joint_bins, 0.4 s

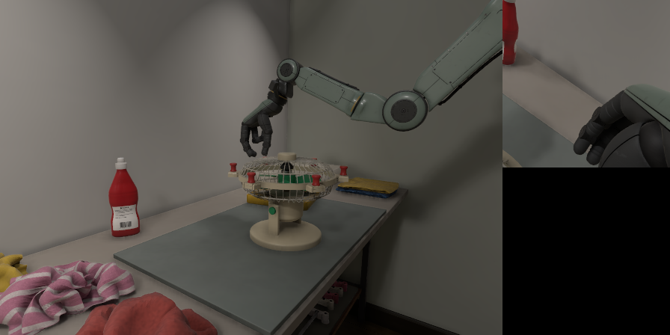R joints 14 35 82 5 -88 5, 746 -117 230, -11 16 -98, 95 -26 -15, 26, tips 19 33 149, 31 79 150, 8 79 150, -13 48 80. Torso joints 712. Base. Camera 482 812 347, 29 -94 -17, -96 -29 0

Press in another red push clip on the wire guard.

127 123 124 128 136 128 59 128 128 128 128 128 128 128 128 128 128 128 128 128 128 128 128
